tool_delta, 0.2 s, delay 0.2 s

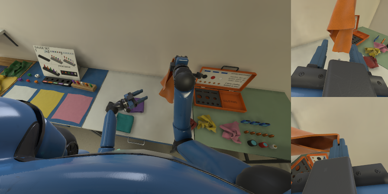R 172 393 481, 10 31 94, 3 -95 31, 3. L -14 621 407, 86 2 50, 50 0 -86, 53. Base. Head 10 58. Camera 1688, 0 85 53, 100 0 0

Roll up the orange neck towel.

R506501501500487504497 L502503509503503500500 B500500500 E501500
